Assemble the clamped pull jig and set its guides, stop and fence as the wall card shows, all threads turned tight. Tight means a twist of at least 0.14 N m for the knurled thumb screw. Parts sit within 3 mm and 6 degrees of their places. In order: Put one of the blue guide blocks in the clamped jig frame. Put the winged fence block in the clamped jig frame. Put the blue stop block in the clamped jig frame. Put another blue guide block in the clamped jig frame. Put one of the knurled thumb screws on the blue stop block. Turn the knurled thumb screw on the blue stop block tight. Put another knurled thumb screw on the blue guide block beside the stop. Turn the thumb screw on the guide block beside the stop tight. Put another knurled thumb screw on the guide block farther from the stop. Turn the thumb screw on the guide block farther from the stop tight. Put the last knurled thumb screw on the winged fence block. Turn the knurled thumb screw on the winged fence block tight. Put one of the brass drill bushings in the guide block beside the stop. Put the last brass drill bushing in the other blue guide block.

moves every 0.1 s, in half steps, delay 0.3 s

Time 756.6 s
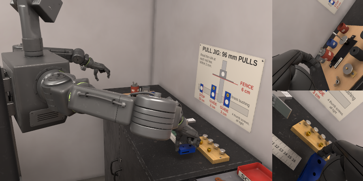C519 R552625448500600500595500530058t513504605i520576608m505574605r492534548l482534543e511557371 L452600597519594528406526477053t512494604i520428605m505428606r492466556l482467550e348559566

hold
R498500500502502500500
R497500505504504501500
R495500509
R496500511
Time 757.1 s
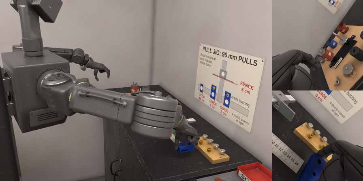C519 R551625450500600500594500533058t513504605i520576608m505574605r491535547l482535542e512556372 L452600597519594528406526477053t512494604i520428605m505428606r492466556l482467550e348559566

R494500511
R494498511
R494498511
hold
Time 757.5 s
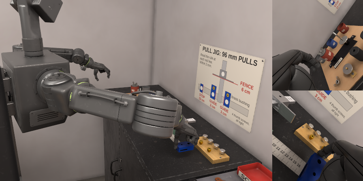C519 R551625452499600502595500532058t513504605i520576608m505574605r491535547l482535542e513556373 L452600597519594528406526477053t512494604i520428605m505428606r492466556l482467550e348559566

hold
hold
hold
R496498511e509492519
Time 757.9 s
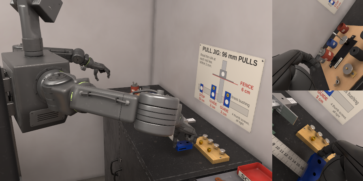C519 R550625453499600502595500532058t513504605i520576608m505574605r491535547l482535542e514556374 L452600597519594528406526477053t512494604i520428605m505428606r492466556l482467550e348559566

R490498528
R483498549
R477500564
R473498575
R472498579
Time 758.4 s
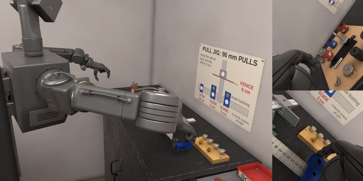C519 R549625456499600502595500532058t513504605i520576608m505574605r491535547l482535542e515555376 L452600597519594528406526477053t512494604i520428605m505428606r492466556l482467550e348559566

R472498581e527494585
R472498581e525492585 Le502500502
R472498579
R473498577
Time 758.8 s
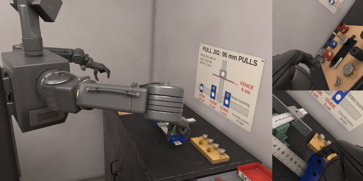C519 R545625468499600501595500532058t513504605i520576608m505574605r491535547l482535542e519555386 L452600597519594528406526477053t512494604i520428605m505428606r492466556l482467550e348558566

R477500562 L500500498
R485498545
R490498526
hold
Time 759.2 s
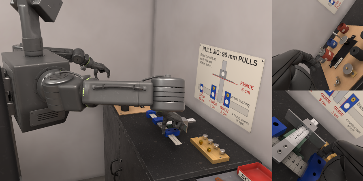C519 R541625481499600501595500531058t513504605i520576608m505574605r491535547l482535542e523554399 L452600597519594528406526477053t512494604i520428605m505428606r492466556l482467550e348559566

hold
hold
hold
hold
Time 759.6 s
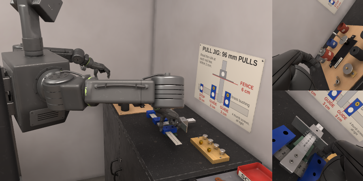C519 R540625485499600501595500532058t513504605i520576608m505574605r491535547l482535542e524554406 L452600598519594528406526477053t512494605i520428605m505428606r492466556l482467550e348559566

hold
R501500496
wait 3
Rt501523498i499494500m500483497r500501500
Rt500508500i500498500m500494499
Rt500499500i500501500m500501500r500499500
Ri500502500r500499500
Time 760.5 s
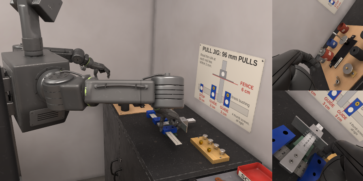C519 R540625485499600502595500532058t513504605i520576608m505574605r491535547l482535542e524554405 L451600598519594528406526477053t512494604i520428605m505428606r492466556l482467550e348559566

Rt500499500i500502500m500502500
Rt500499500m500502500
Rm500502500
hold
R497496496
R497484496
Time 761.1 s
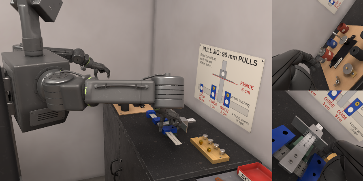C519 R540625485499600502595500532065t513500605i520578607m505577605r491535547l482535542e524554405 L452600598519594528406526477053t512494604i520428605m505428606r492466556l482467550e348559566

R497466496502500498500
R497434496510500486500t500498500i500503499m500502500r500500501l500500501e495470483
R495408497516500475500t500497500i500505499m500505500r500499505l501498502
R495418495516500475500t500497500i500506499m500505500r500500504l500498504
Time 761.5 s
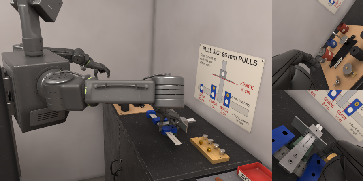C519 R540624485499600502595500532065t513500605i520578607m505578605r491535547l482535542e524554405 L452600598519594528406526477053t512494604i520428605m505428606r492466556l482467550e348559566

R497448496511500482500r500500503l500499503
R499478496t500499500i500502499r500500502l500501504
R500494498503500495500i500501499l501500504
R500502498i500502499r500500502
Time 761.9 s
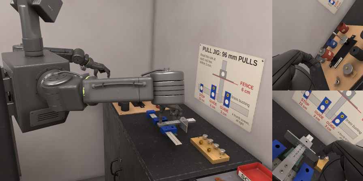C519 R540611485510599509594488531073t513497605i520582607m505582605r491534551l482533545e523550401 L451600597519594528406526477053t512494604i520428605m505428606r492466556l482467550e348559566

R498504498i500502499
R497504496r500500502
hold
Ri501504498
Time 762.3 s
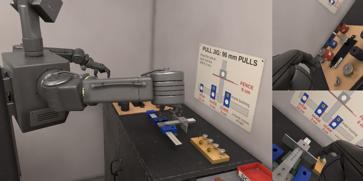C519 R540610485513599511594484531073t513496605i519580607m505583605r492534553l482533550e523549400 L452600598519594528406526477053t512494604i520428605m505428606r492466556l482467550e348559566

R500500498i501504498r500500501
hold
Ri500504498
Ri500504498m500499500
Rt500498499i498505498m499488499
Rt500496499i496507498m499466486
Rt500494499i494509497m499460470
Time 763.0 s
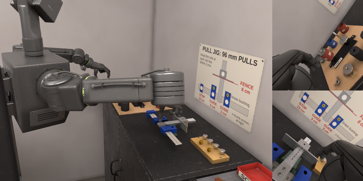C519 R540611485513599511594484531072t513496605i520580607m505583605r492534555l482533550e523550400 L452600598519594528406526477053t512494604i520428605m505428606r492466556l482467550e348559566

Rt500495499m501469461
hold
Rm500497490
Rm500499495
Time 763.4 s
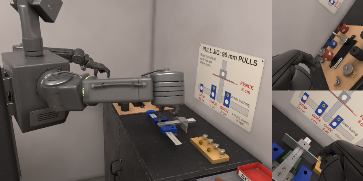C519 R540611485513599511594484531062t513491604i515587605m504544584r492534555l482533550e523550400 L452600598519594528406526477053t512494604i520428605m505428606r492466556l482467550e348559566

Rm500500497
R500494498500500498500t500503501i500497501
R502488498500498498500t500510503i500490503m500500498r500500499l500500499
R510482497501490494500t500503501i500497501m501500500r500500499l500499500
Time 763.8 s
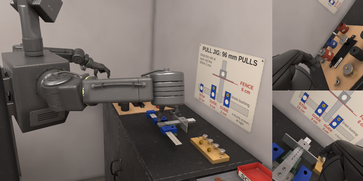C519 R540611485513599511594484531060t513490603i513589604m505537564r492534555l482533550e523550400 L452600598519594528406526477053t512494604i520428605m505428606r492466556l482467550e348559566

R521482493500478490500t500498499i500502499m500500501r500500501
R541490492501464482500t500503499i500497499m500500501r500500501l500500501
R565502488500450474500t500510500i500490500
R585518487496440472500t500513500e488510449
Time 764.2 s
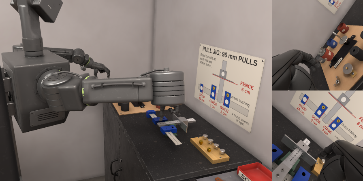C519 R541609485515598511593483533052t513495605i513583606m505537562r492534555l482533550e523549400 L452600598519594528406526477053t512494604i520428605m505428606r492466556l482467550e348559566

R601532485490432475500t500512500i500490499
R603538484483432484500t500512500i500489500
R597538485481436497500t500502500i500496500e501488508
R587534487479442505500t500509499i500492499m500500499r500500499l500500499e508474539
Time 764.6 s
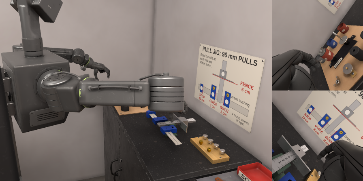C519 R551610484523596515578472557038t513504604i513574606m505537563r492534556l482533550e521551392 L452600597519594528406526477053t512494604i520428605m505428606r492466556l482467550e348559566

R575526491481452511500t500501500i500497500m500500499r500500499e510470555
R568518494483462511500t500503500i500497500m499500500r500500499
R558514497486468512500t500506500i500494500m500500501
R550518498486468514500t501519496i502481495m500500498r500500498l501500498
